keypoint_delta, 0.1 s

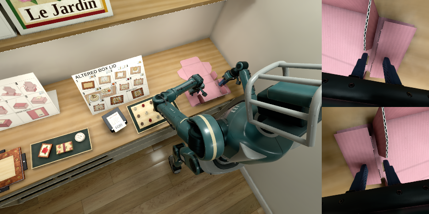R 576 1026 665, -24 97 -8, -89 -25 -38, 37. L 351 1026 570, 22 97 9, -89 24 -38, 36. Base. Camera 1063, 9 91 40, 100 -9 0

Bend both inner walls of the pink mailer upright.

R499515503494498492502498496 L501515500499502500507498503 B500500500
